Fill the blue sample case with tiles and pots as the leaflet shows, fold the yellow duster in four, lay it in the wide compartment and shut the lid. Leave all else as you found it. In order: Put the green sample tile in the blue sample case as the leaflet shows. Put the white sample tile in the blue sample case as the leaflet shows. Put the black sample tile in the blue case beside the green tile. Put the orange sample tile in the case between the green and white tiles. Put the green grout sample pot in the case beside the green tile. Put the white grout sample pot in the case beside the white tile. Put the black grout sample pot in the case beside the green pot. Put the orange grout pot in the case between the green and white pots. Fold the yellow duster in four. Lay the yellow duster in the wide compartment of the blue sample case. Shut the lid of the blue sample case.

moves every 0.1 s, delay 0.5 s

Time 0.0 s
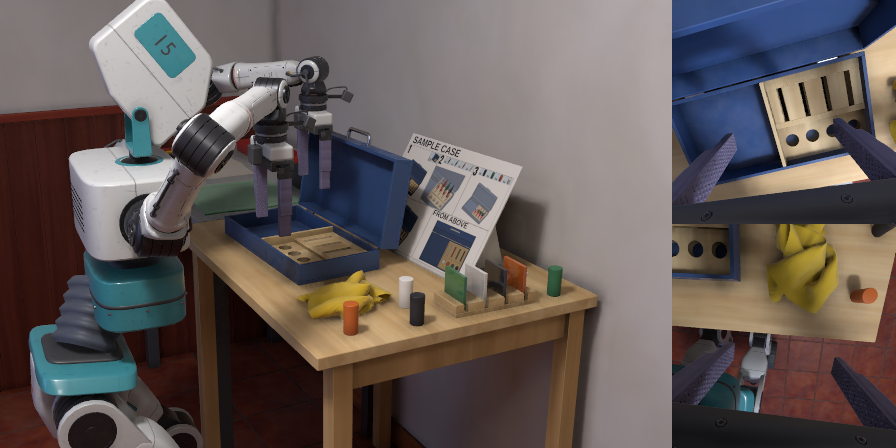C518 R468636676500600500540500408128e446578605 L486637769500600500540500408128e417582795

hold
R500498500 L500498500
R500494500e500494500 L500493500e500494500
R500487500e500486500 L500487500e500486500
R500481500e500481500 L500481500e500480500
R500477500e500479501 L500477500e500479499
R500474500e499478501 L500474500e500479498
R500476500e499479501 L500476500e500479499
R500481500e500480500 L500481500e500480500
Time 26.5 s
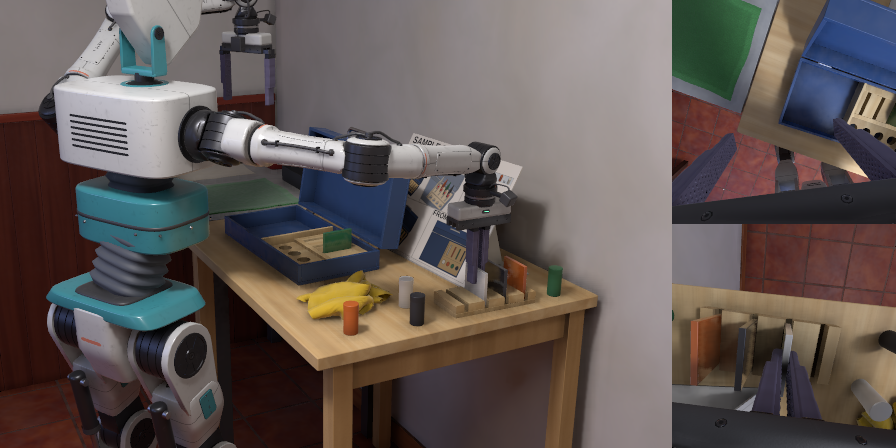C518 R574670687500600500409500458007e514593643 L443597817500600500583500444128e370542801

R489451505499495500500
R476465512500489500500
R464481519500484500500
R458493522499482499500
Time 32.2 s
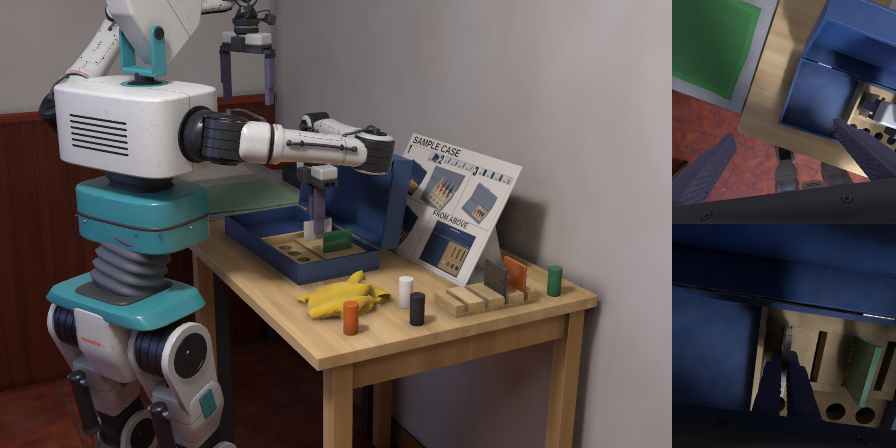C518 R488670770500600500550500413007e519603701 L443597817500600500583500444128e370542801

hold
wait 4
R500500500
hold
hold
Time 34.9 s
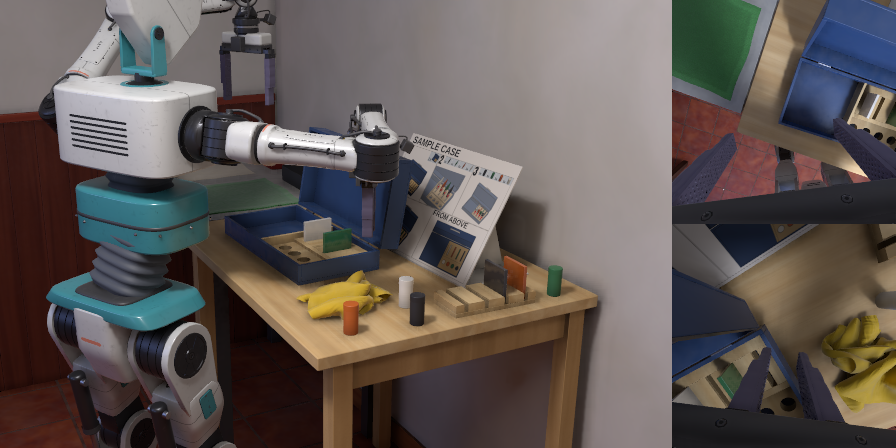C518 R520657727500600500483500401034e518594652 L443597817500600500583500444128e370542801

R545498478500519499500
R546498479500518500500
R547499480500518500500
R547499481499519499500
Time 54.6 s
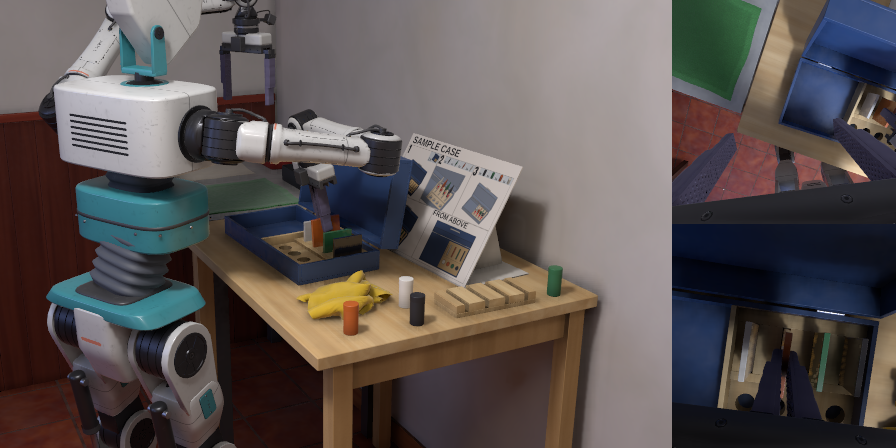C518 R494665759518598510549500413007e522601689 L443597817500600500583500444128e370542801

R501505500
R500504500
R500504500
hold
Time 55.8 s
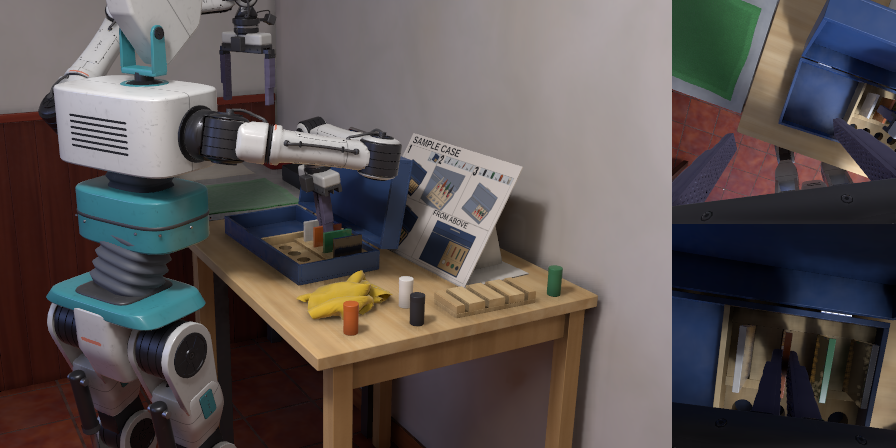C518 R495670759513599507549500413010e522602688 L443597817500600500583500444128e370542801

R500477500
R500463500
R500452500
R500446500e501476505
R500445500e501474506
R500445500e499471506
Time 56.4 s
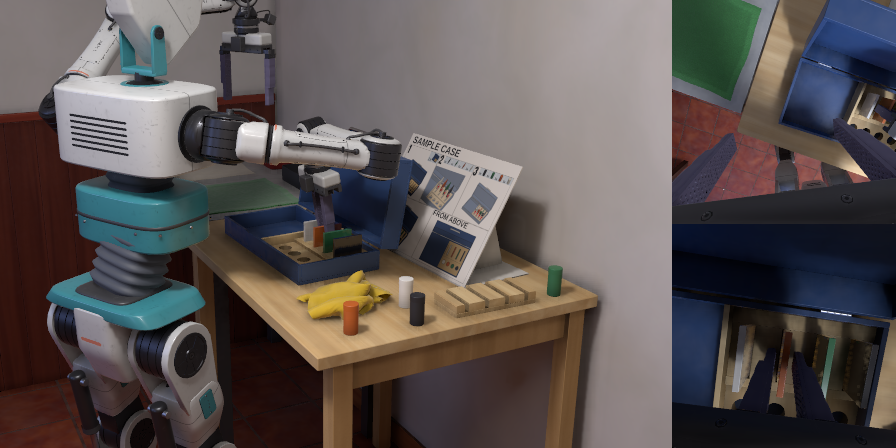C518 R495669759513599507549500413022e522602688 L443597817500600500583500444128e370542801

R500445500e497462504
R501445500e495454499
R504446498500500500540e493455494
R518455491501501499540e493464484
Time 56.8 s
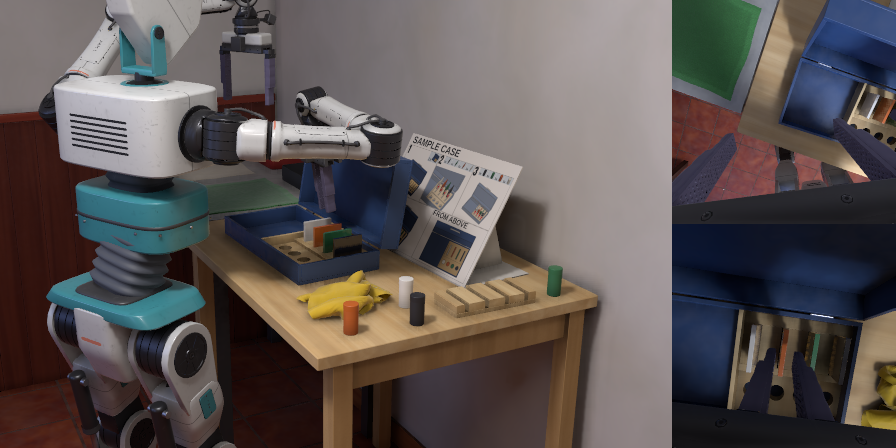C518 R495649759513599508549500413022e523594690 L443597817500600500583500444128e370542801

R534467485501502497540e497480474
R545483480501503496532
R551495478502503496500
R552500477502503495500
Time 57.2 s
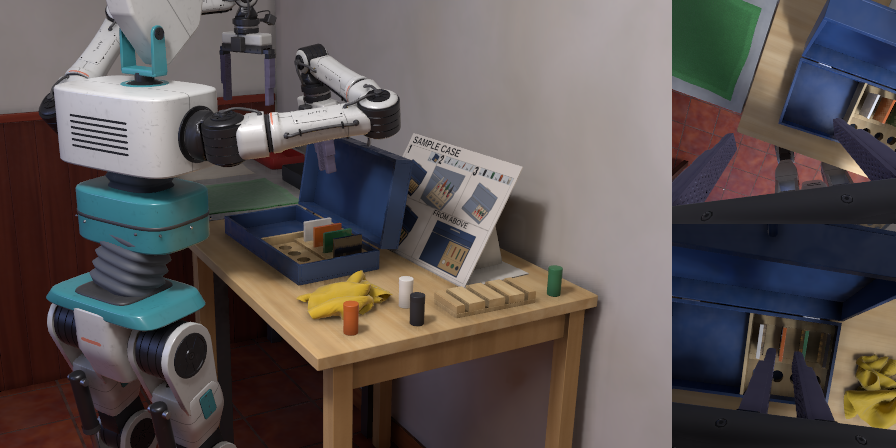C518 R495625759513599507549500413022e521578691 L443597817500600500583500444128e370542801

R552500476501503495500
R552500476501504495500
R552500477502504495500
R552500477502503495500
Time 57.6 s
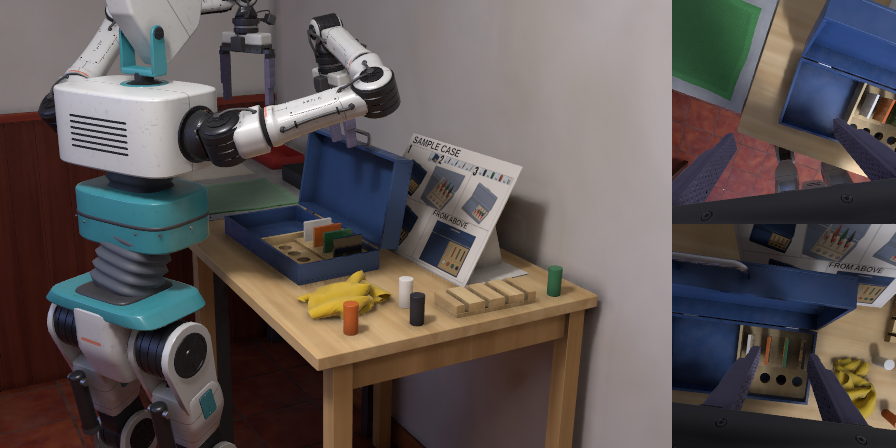C518 R508610754517598508547500412062e520569681 L443597817500600500583500444128e370542801

R552499476501503495500
R552499476501503494500e496505481
R552500477502503494500
R552499477502503495500
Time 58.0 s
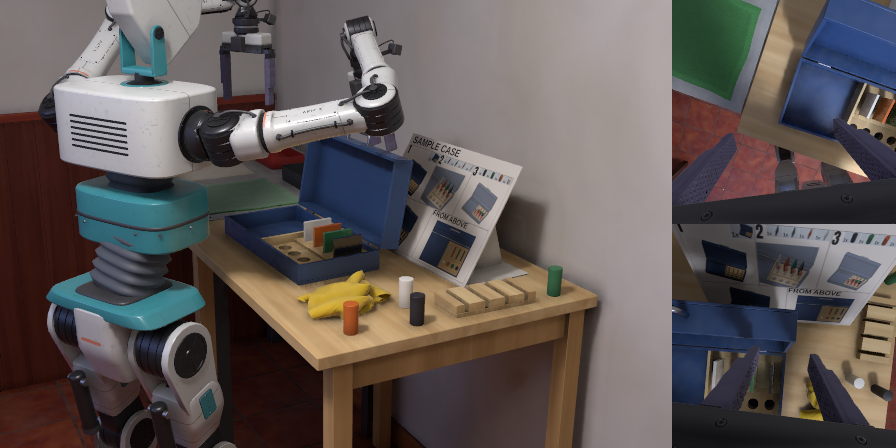C518 R530610743523597510543499410064e521575668 L443597817500600500583500444128e370542801

R552500477502504495500
R552500477502504495500
R552499477502503495500
R552499477502503494500
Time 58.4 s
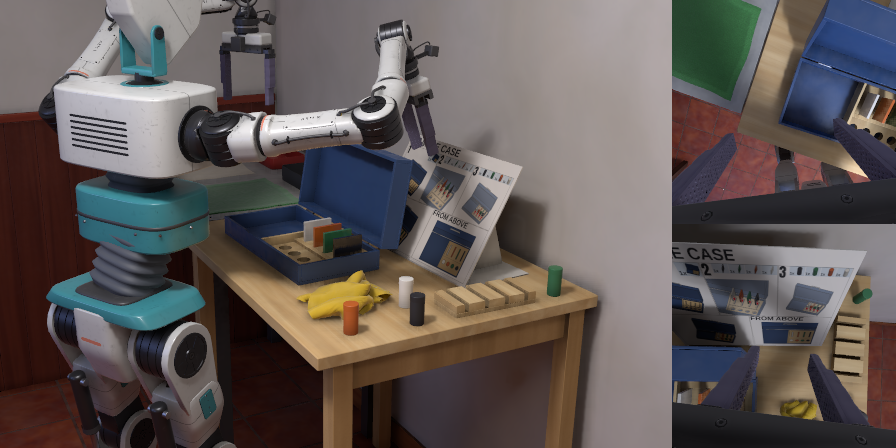C518 R553610733530595511539499408064e520579659 L443597817500600500583500444128e370542801

R552499477501503494500
R552499477501503494500
R552499478502503495500
R552501478502503495500
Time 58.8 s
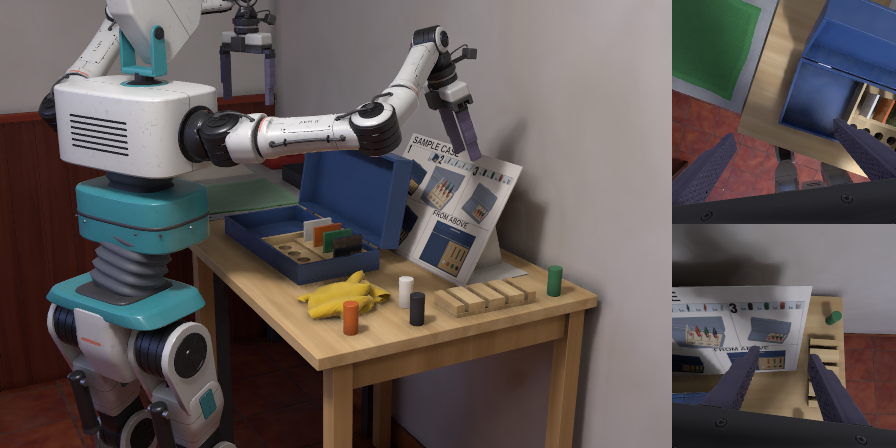C518 R576610723536592513534499406064e519581655 L443597817500600500583500444128e370542801

R550506479502503494500
R539522485502503495500
R526539491501502496500
R514549497
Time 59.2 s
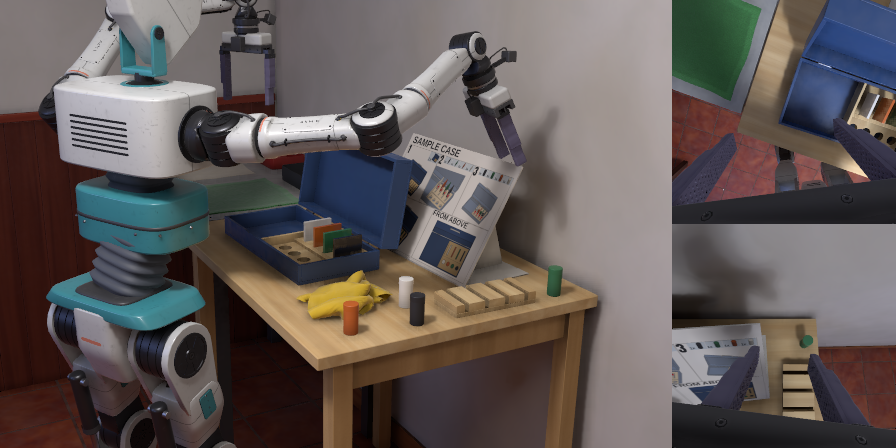C518 R598610712543589513530499405064e519581657 L443597817500600500583500444128e370542801

R505554500
R500555501
R499555501
R499555501
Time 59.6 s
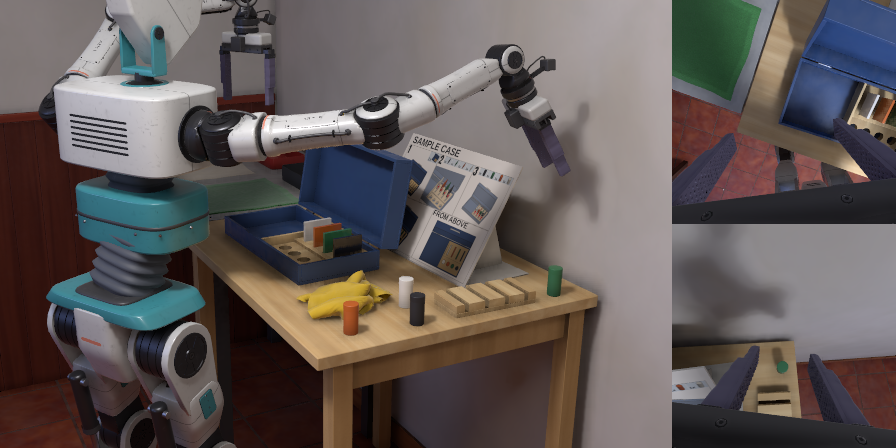C518 R617612704548587513526500404064e521580664 L443597817500600500583500444128e370542801

R500552501
R500540500
R499527500
R499513500
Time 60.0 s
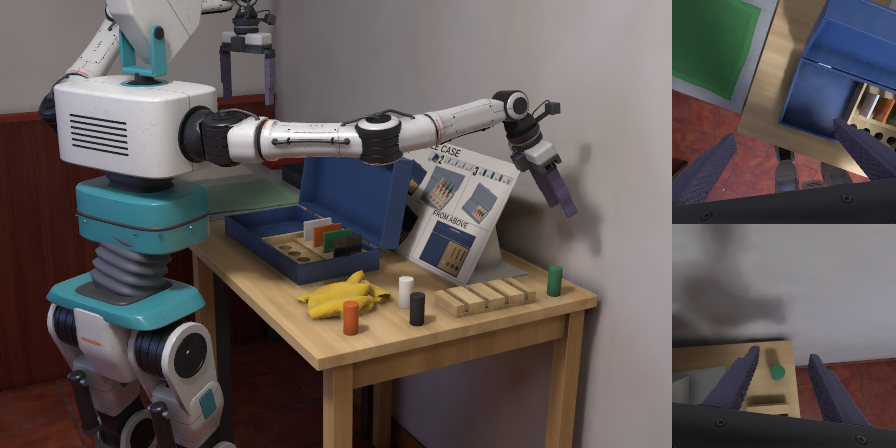C518 R622637702551585513525500403064e521588660 L443597817500600500583500444128e370542801

hold
R500500500
hold
R500502501
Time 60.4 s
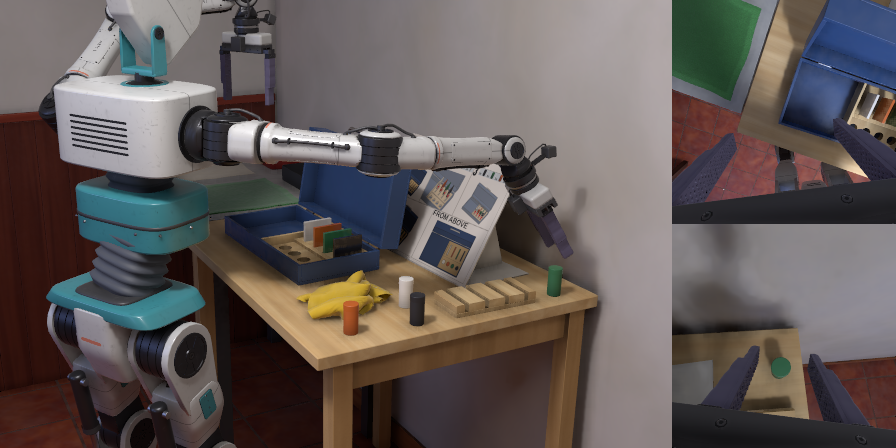C518 R622659702551585513525500403064e521594659 L443597817500600500583500444128e370542801

R501510501e501499504
R502520501
R502524501
R500524500
R500514500
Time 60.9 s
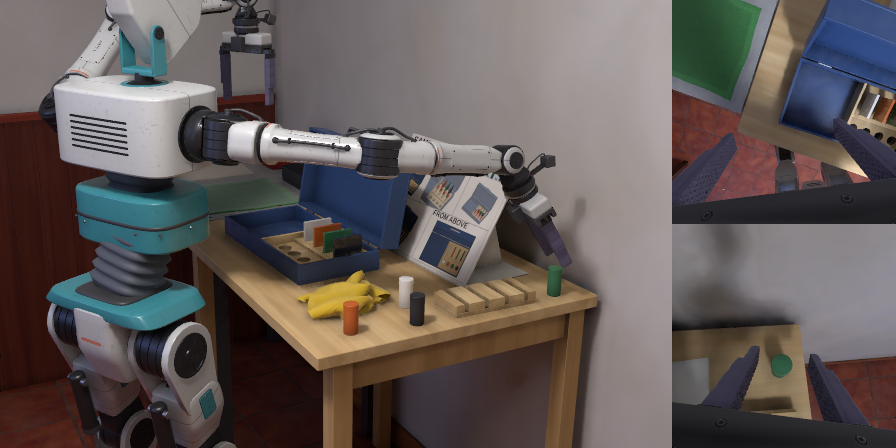C518 R622662702551585513525500403064e521595660 L443597817500600500583500444128e370542801

hold
hold
R500500500500500500460
R500500499500500500460
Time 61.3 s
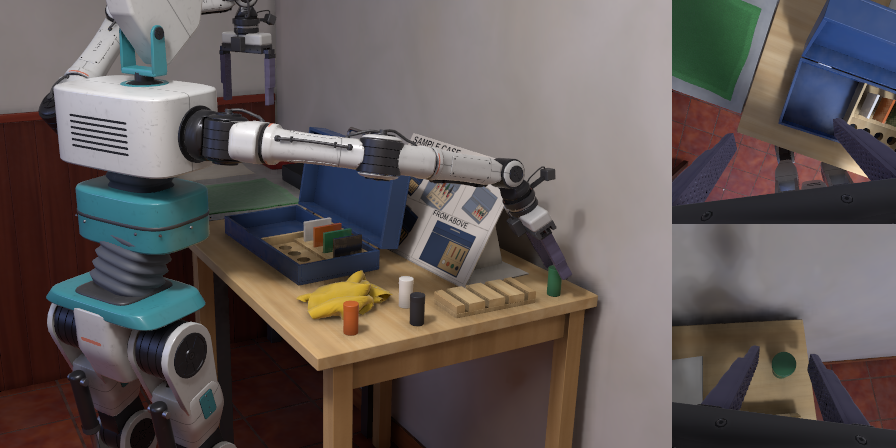C518 R622671702551585513525500403064e521596663 L443597817500600500583500444128e370542801

R500500499500500500460
hold
R500500500500500500460
R500500500500500500490
R500500500500500500490
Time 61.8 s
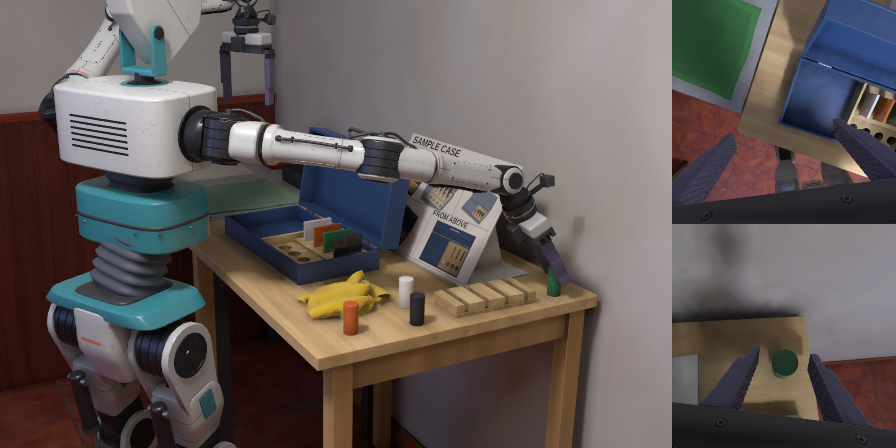C518 R622673702551585513525500403064e521597664 L443597817500600500583500444128e370542801

R500500500500500500490
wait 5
R500490500
R500478500
R500463500
R499452501
R500446500
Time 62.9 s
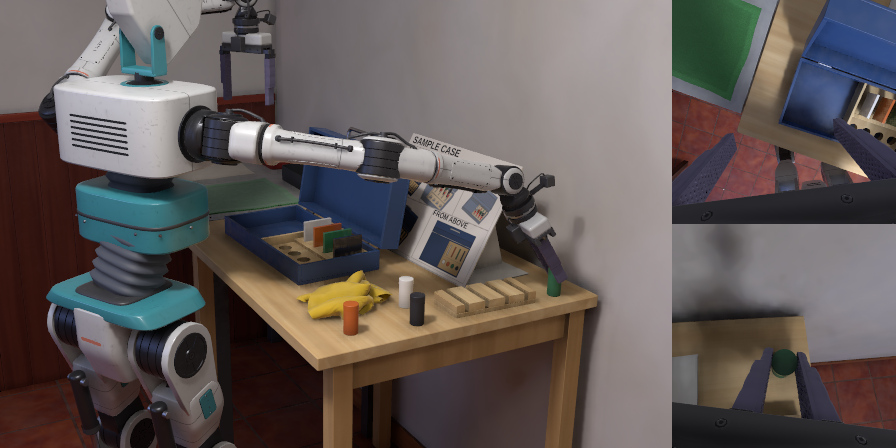C518 R622673702551585513525500403029e521597663 L443597817500600500583500444128e370542801

R500445500
R500445500
R499446500
R491448503500502500500
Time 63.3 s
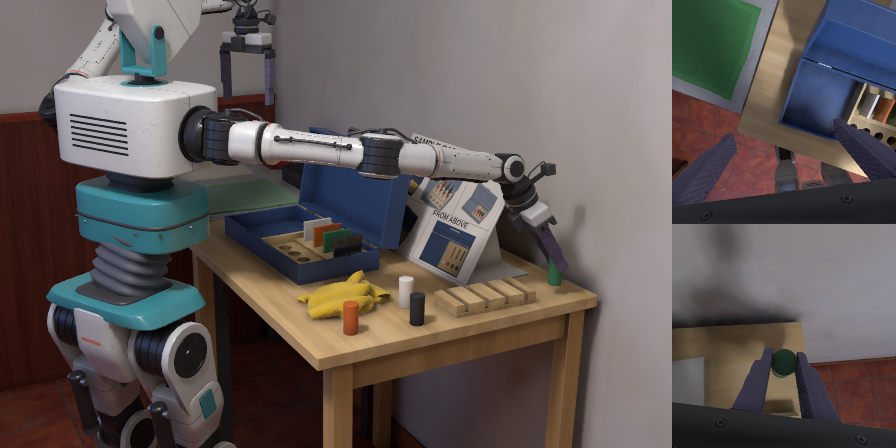C518 R622664702551585513525500403029e521595661 L443597817500600500583500444128e370542801

R481454505500504500500
R467470509500506499500
R455487512499507498500
R448497513499508498500
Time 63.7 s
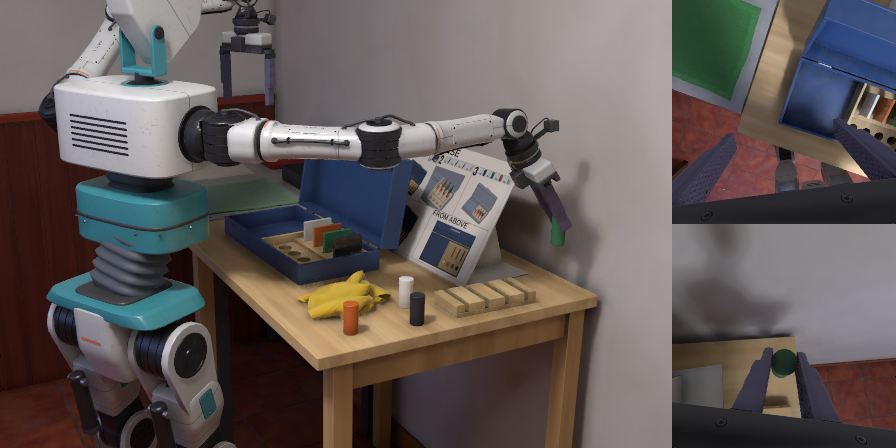C518 R622640702551585514526500403029e521589660 L443597817500600500583500444128e370542801

R446500514500508499500
R446501514500508500500
R447501514500509500500
R446502514500509500500
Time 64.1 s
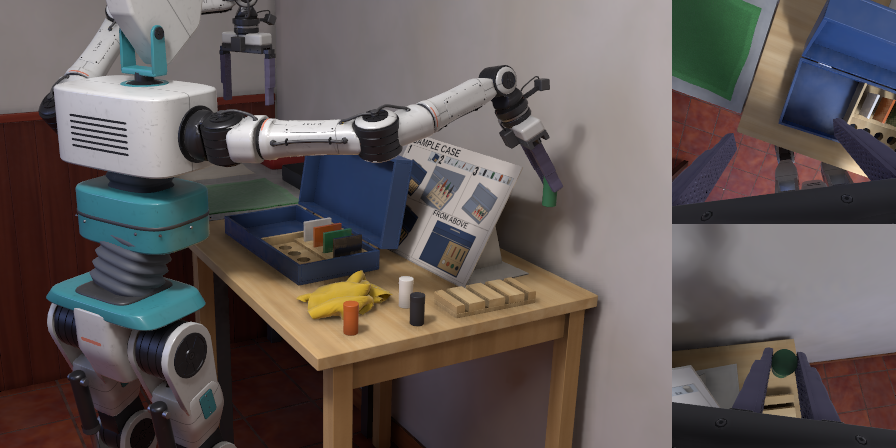C518 R614621704552585511520500402029e519585656 L443597817500600500583500444128e370542801

R446502515500508499500
R446502515500508499500
R446502515500509500500
R445502514500509500500e507492520
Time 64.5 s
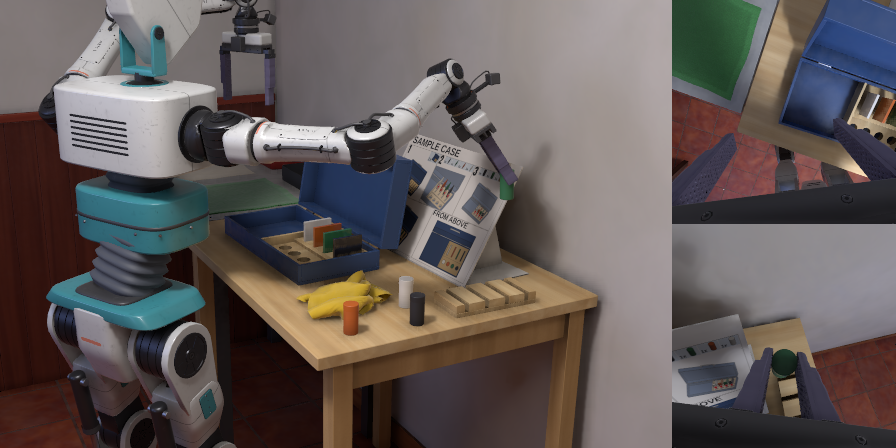C518 R591620710556583503508499400029e516588647 L443597817500600500583500444128e370542801

R446502514499508500500e508488524
R451502514499507500500e507482526
R457502512500506501500e503473524
R458502511500507500500e501467525
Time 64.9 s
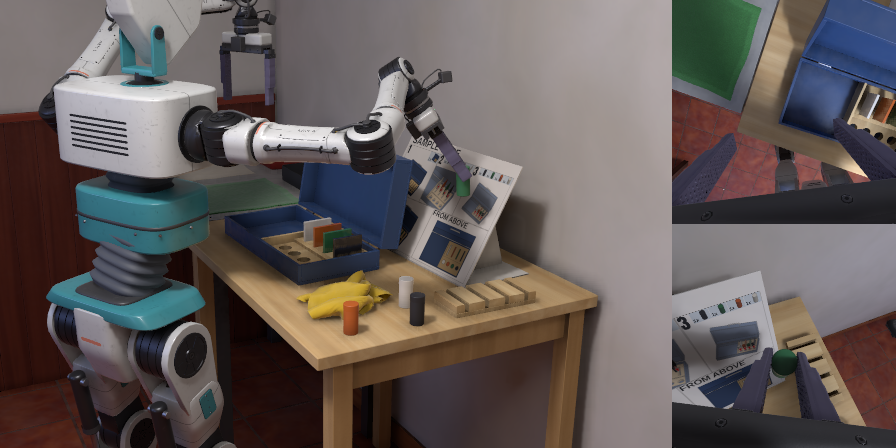C518 R568620716559581496495499400029e516587647 L443597817500600500583500444128e370542801

R453501512500508500500e499463533
R448501513499508500500e495458541
R446501514499508500500e488452546
R445501513499509499500e480449549
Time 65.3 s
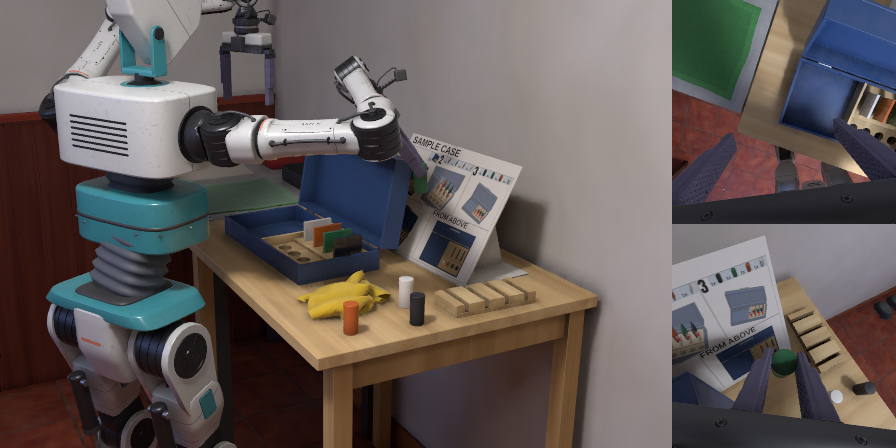C518 R546620721559580489483499402029e519582657 L443597817500600500583500444128e370543801

R445501513500509499500e473453551
R445501514500509500500e471465551
R444501514500509500500e471476552
R446505514500508500500e472485551
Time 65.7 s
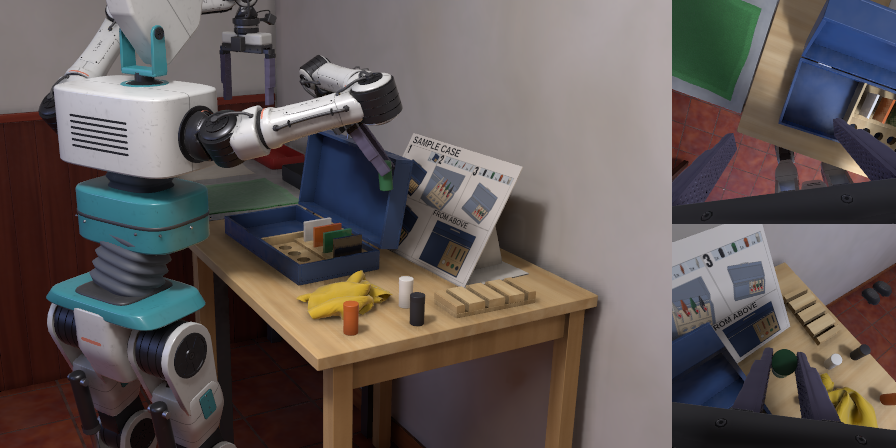C518 R526620726559579482472499404029e519566671 L443597817500600500583500444128e370542801

R453514512500507500500e475494547
R464523509500506501500e481503540
R478532506e490511531
R490538503e497516524
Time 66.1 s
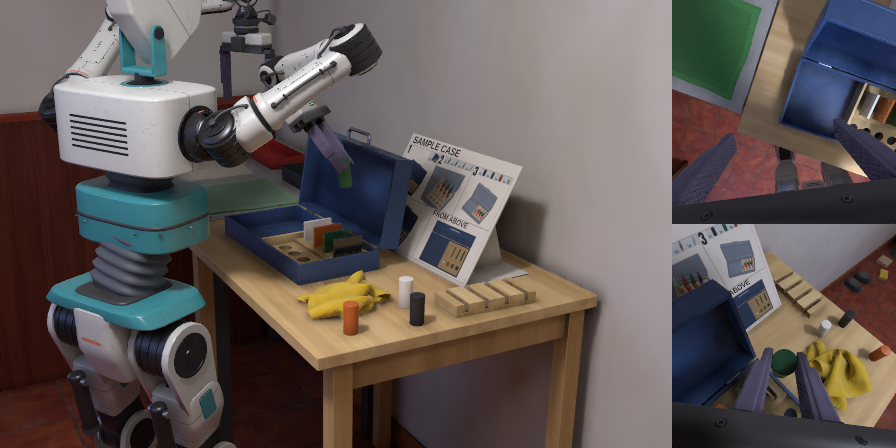C518 R503619732559576474460500409029e508547693 L443597817500600500583500444128e370543801

R497539501500500501500e500518520
R499539500e500519518
R499539500
R499538500
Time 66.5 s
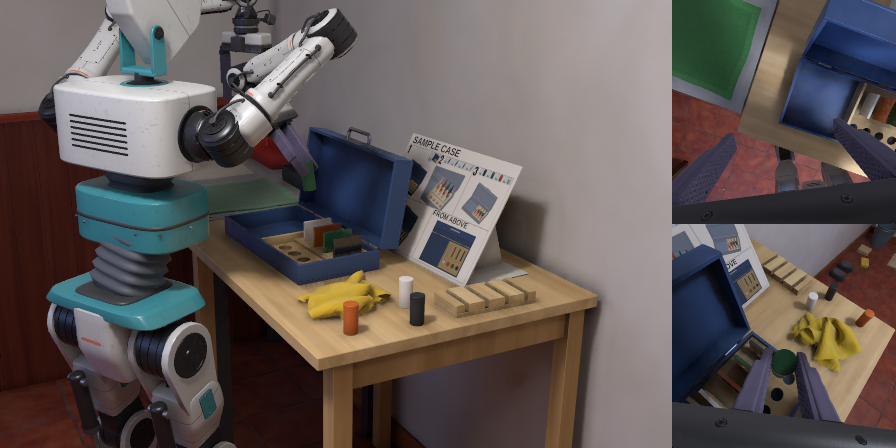C518 R484624737557575467450501413029e497543713 L443597817500600500583500444128e370542801

R500538500
R500536500
R500530501
R499522501
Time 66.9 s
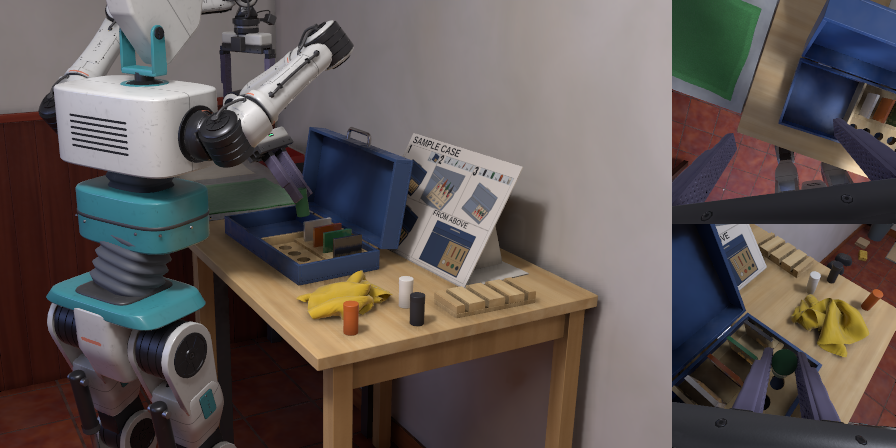C518 R481641737556575467449500414029e496551723 L443597817500600500583500445128e370542801

R499511500
hold
hold
hold
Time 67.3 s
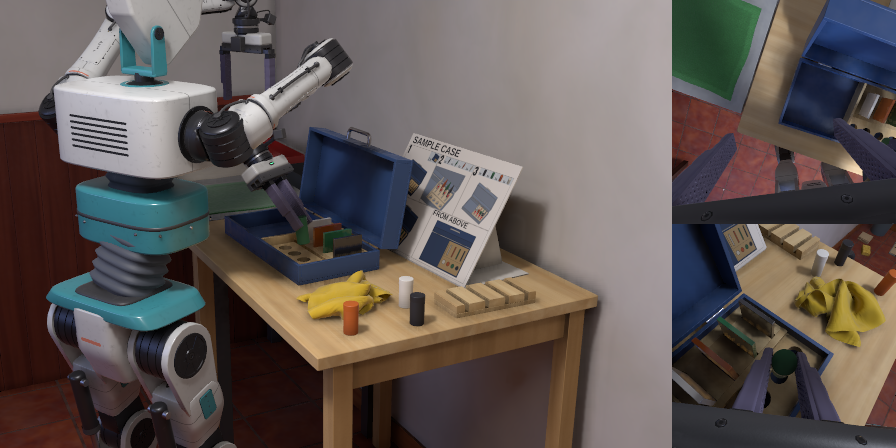C518 R481658737556576466449500414029e496561731 L443597817500600500583500444128e370543801

R500500500
R500502500
R501504500
R500504500
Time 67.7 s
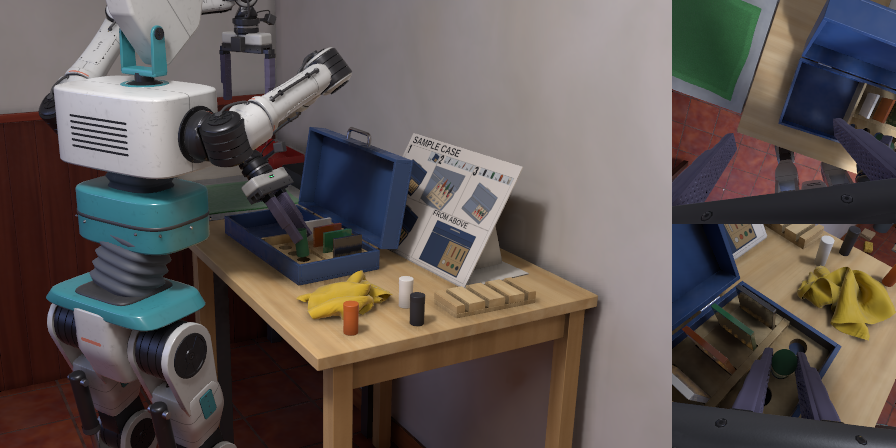C518 R481663737556576467449500414029e495565733 L443597817500600500583500444128e370543801

R500504500
R500504500501501501500
R500504500502501503500
R501504499503500505500
R502504499504499506500
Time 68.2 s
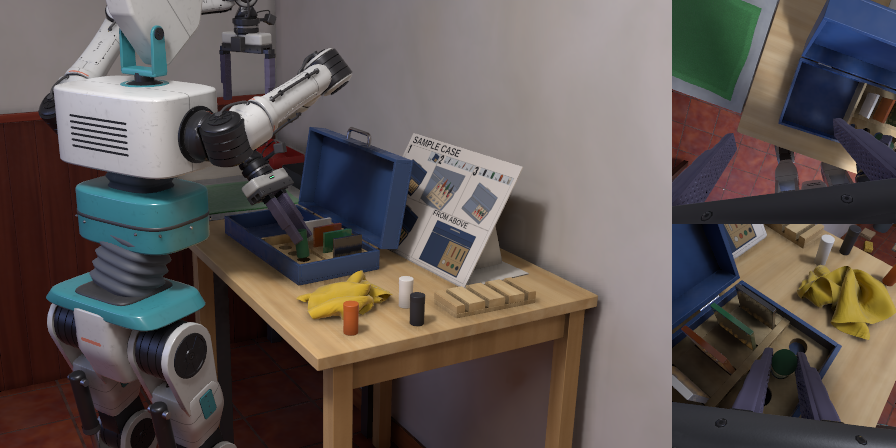C518 R481664737556576467449500414029e495566733 L443597817500600500583500444128e370543801

R502504499503500506500
R502504499503500506500
R501505499503500504500
R501505500502500502500
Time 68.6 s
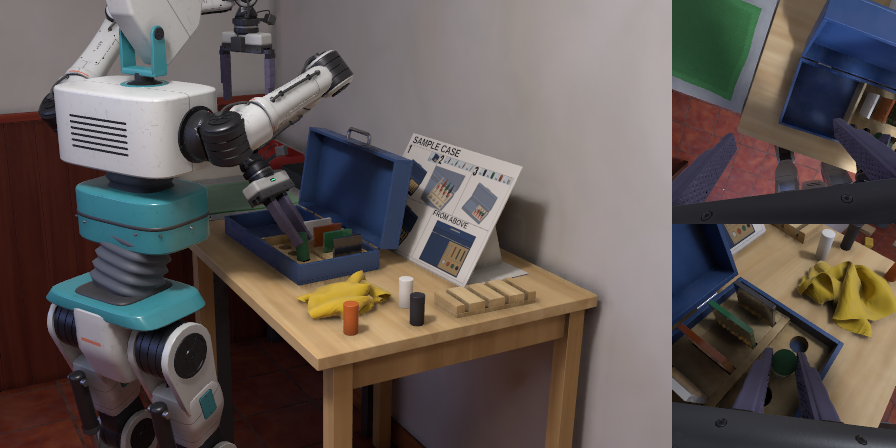C518 R481666737554577467448500414029e497567732 L443597817500600500583500444128e370543801

R501505500500500501500
R500504500
hold
R500501500
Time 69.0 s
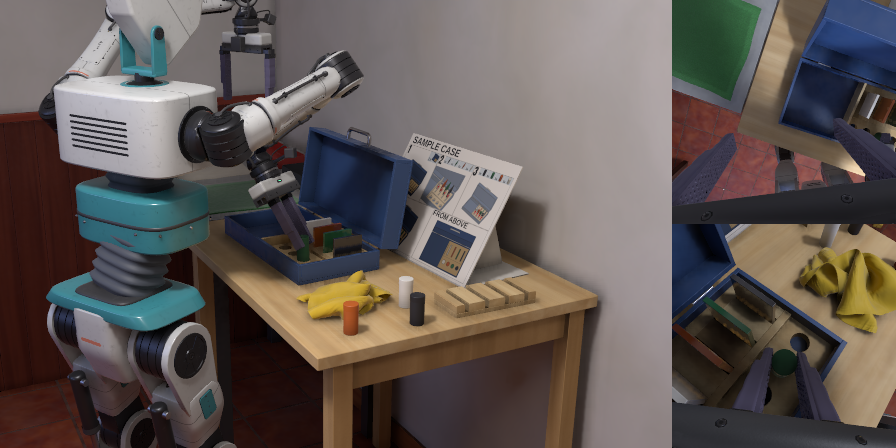C518 R482668737547584472449500414029e502566726 L443597817500600500583500444128e370543801

hold
hold
R500500500500500500511
hold
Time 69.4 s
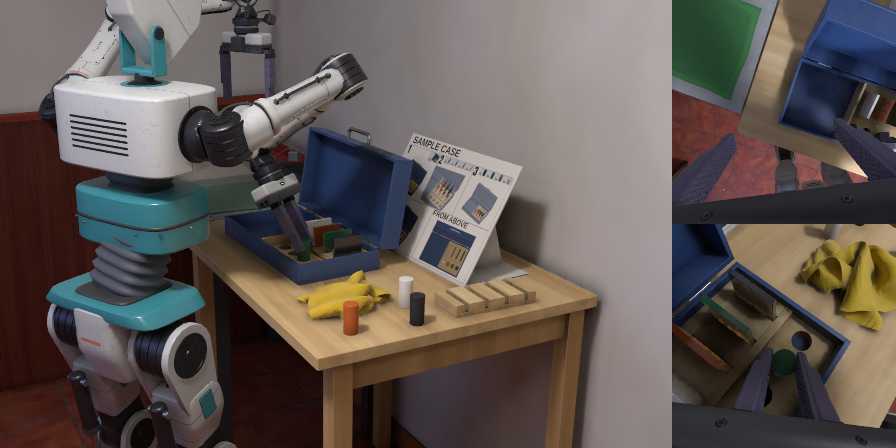C518 R482670737545585473449500414029e504567725 L443597817500600500583500444128e370543801

hold
hold
hold
hold
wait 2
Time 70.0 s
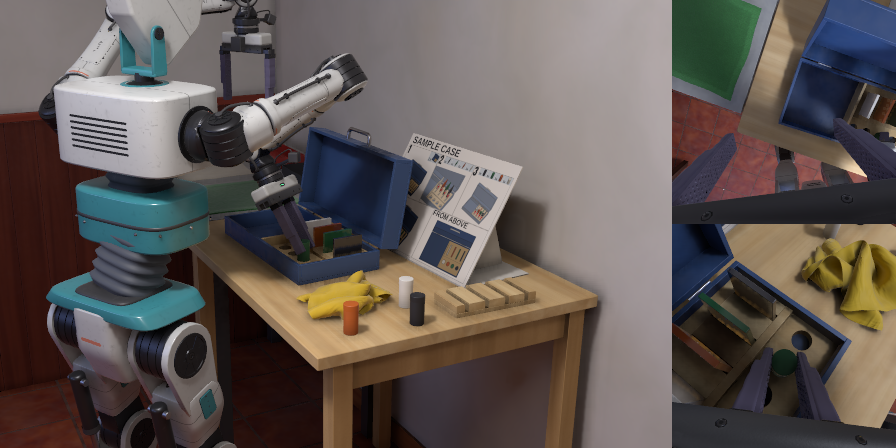C518 R483670737545585473449500414029e504567725 L443597817500600500583500444128e370543801

R500491500e500490496
R501480499500500500523
R503468497501500501500
R508461492502501502500
R520469482503502505500
R530482472504502507500
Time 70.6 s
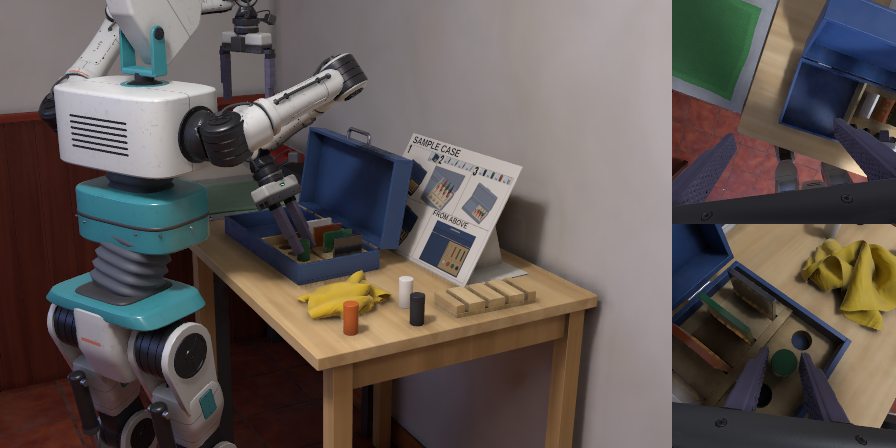C518 R482670736545585473449500414040e504567725 L443597817500600500583500444128e370543801

R535493467505502508500e527507415
R536499465505503508500e520519410
R535501466505503507500e512533408
R535501467505503507500e501546411
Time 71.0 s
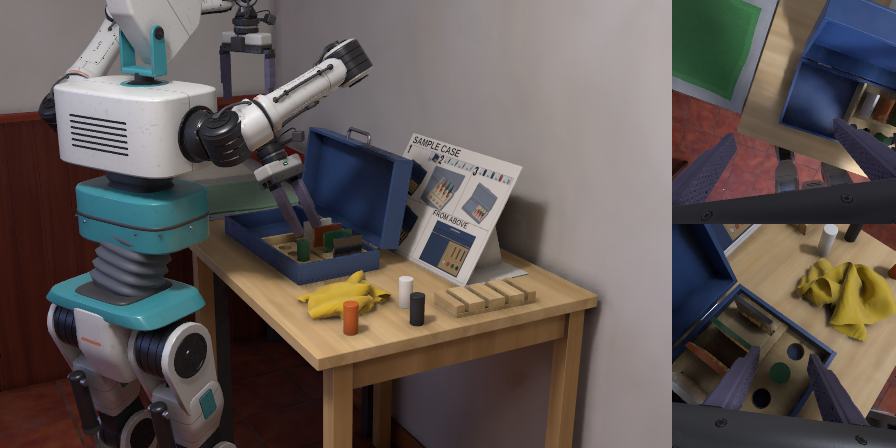C518 R485656734543587475448501414063e506559716 L443597817500600500583500444128e370542801

R535501468505502507500
R534502469505502507500
R534502468505503507500e474571445
R536501466504503507500e470555458
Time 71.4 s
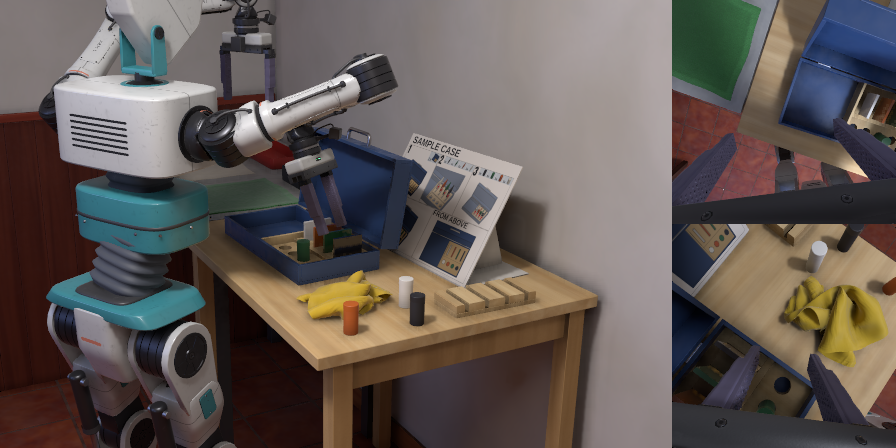C518 R500653720530593481445501417063e517561679 L443597817500600500583500444128e370542801

R537501462504503508500e470533467
R537501463504503508500e474515472
R535507466504503507500e480502479
R532516471504502505500e484499484
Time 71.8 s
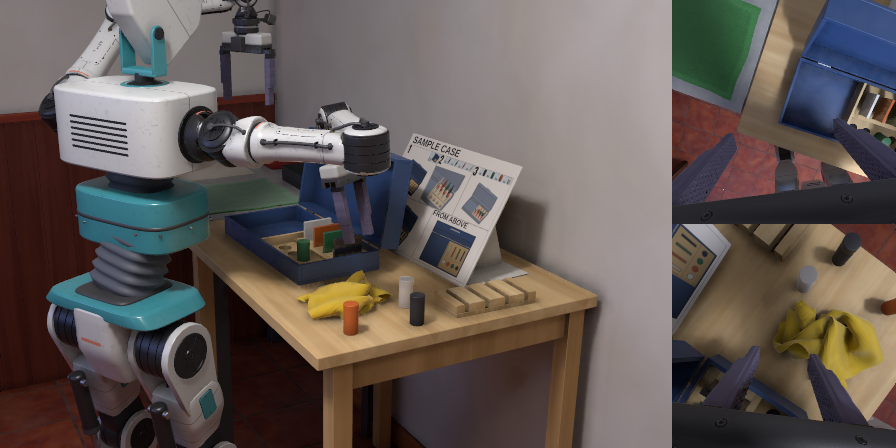C518 R514654707518598490442502418063e514588643 L443597817500600500583500444128e370543801

R522521480502502503500e491501492
R511521491500501501500
R503514497
R501505499
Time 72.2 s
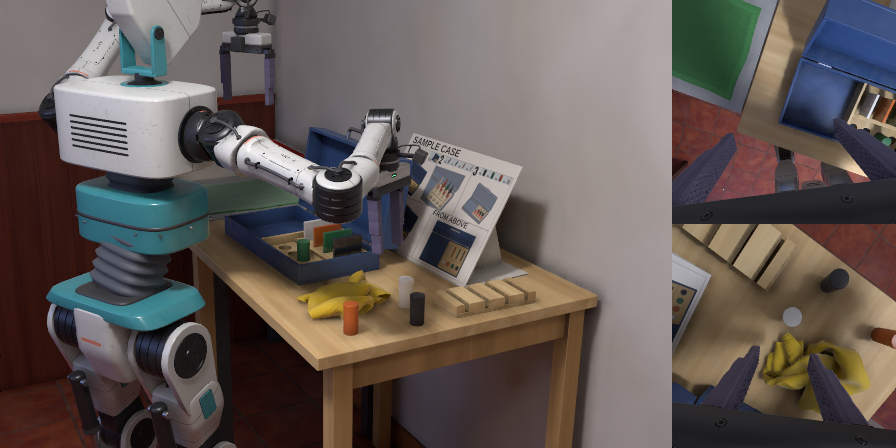C518 R530654692505600497439501421063e501605627 L443597817500600500583500444128e370543801

hold
hold
R500511501
R500521500
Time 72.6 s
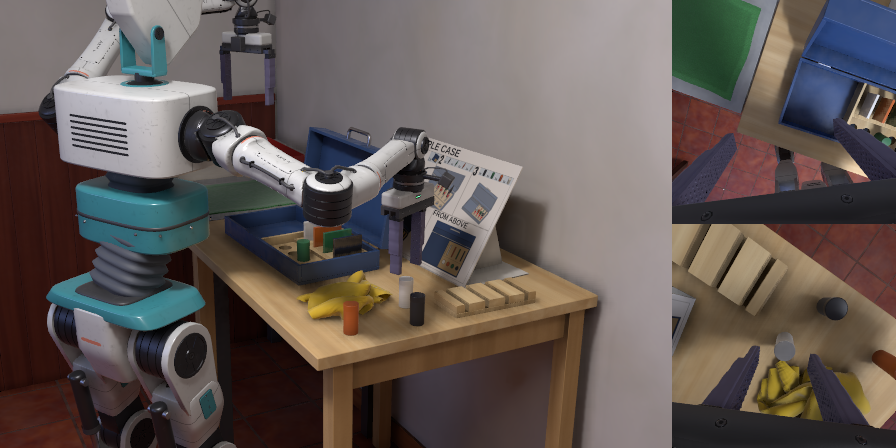C518 R537663685499600500438500422063e497605622 L443597817500600500583500444128e370542801

R500525499
R500522500
R501513500
R501504500
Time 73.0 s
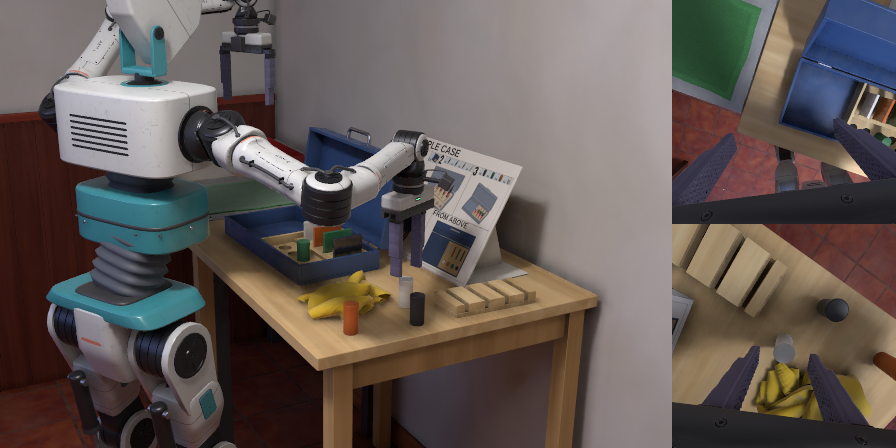C518 R537663685500600500437500422063e496605622 L443597817500600500583500444128e370542801

Re499504500
R499500500500500500460
R500500500500500500460
R500500500500500500460
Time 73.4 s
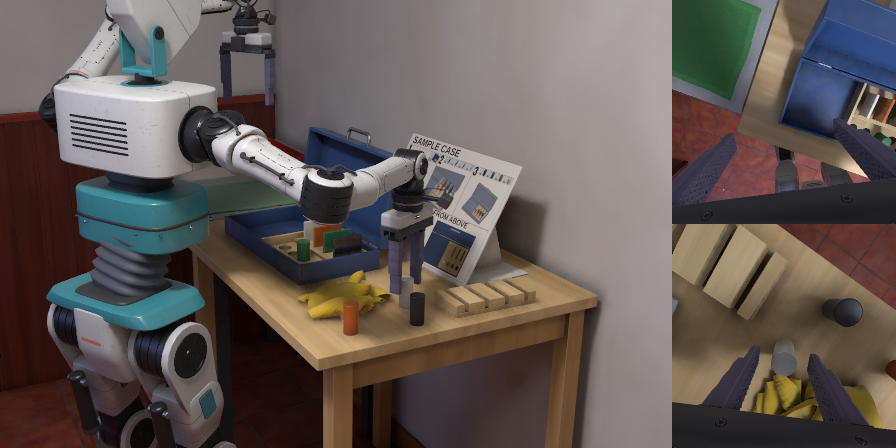C518 R537674685500600500438500422063e496604622 L443597817500600500583500444128e370542801

hold
hold
R500500500500500500460
R500500500500500500470
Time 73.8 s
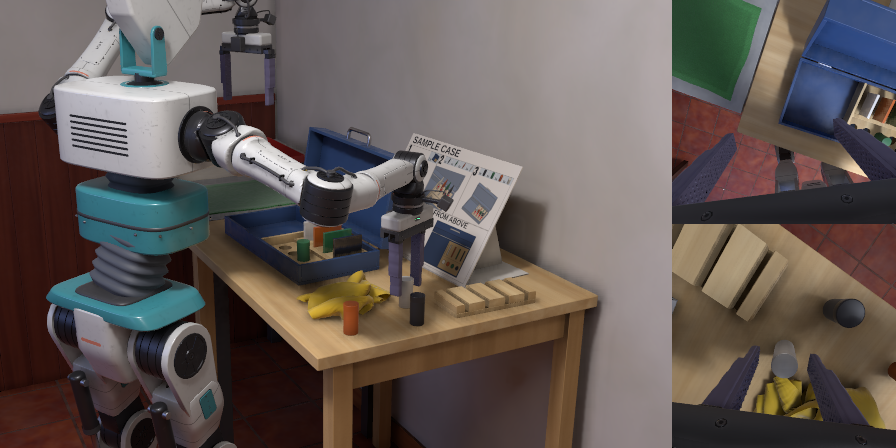C518 R537674685500600500438500422063e496605622 L443597817500600500583500444128e370543801

hold
hold
hold
hold
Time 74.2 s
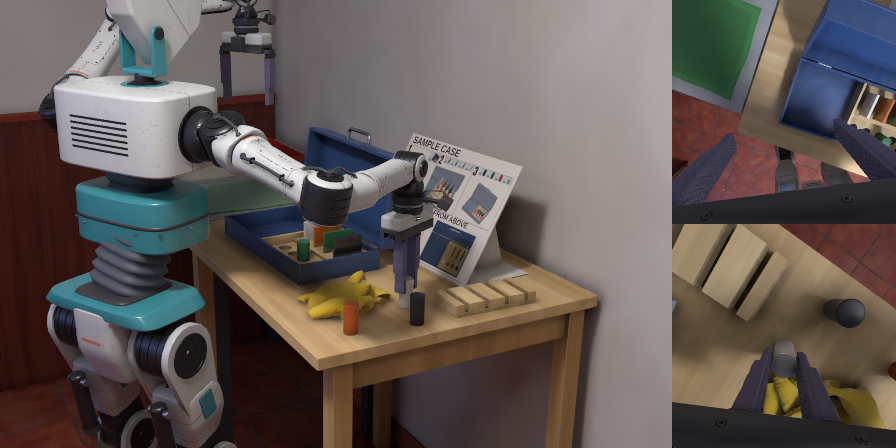C518 R537674685500600500438500422030e496605622 L443597817500600500583500444128e370543801

hold
R500490500
R500478500
R500464500
R500454501
R496449505
R490451510e512485509
R480465522499501499500e514483511
R470482533498502499500e517485515
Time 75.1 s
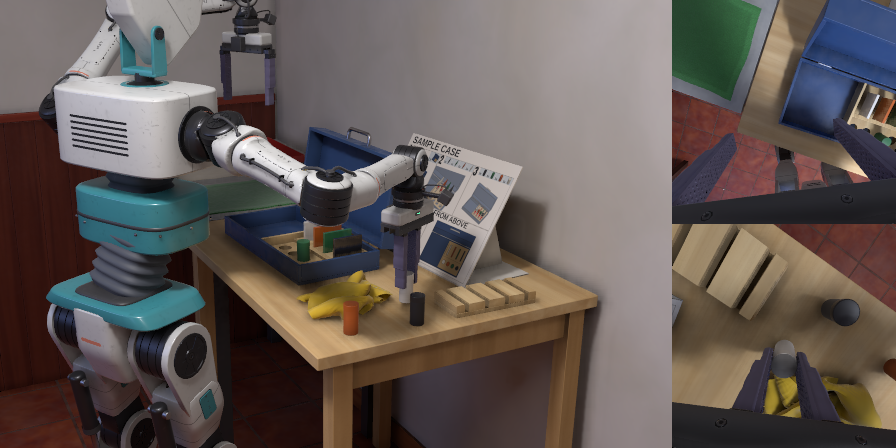C518 R537669685500600500437500422030e496605622 L443597817500600500583500444128e370543801

R465493538498502499500e520487521
R464498540499502499500
R463501541499502499500
R462500541499501499500
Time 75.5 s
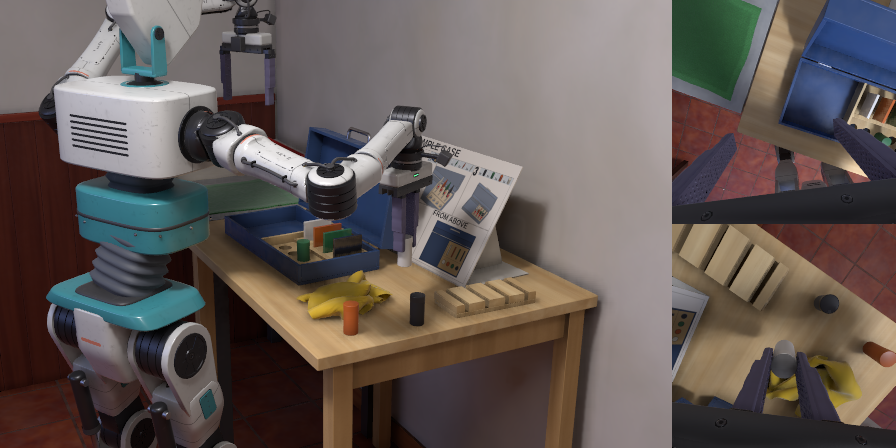C518 R535649687500600500438500422030e499601624 L443597817500600500583500444128e370542801

R463500541499501499500
R463500541500502499500
R463500541500502499500
R463500541499502499500e514476559
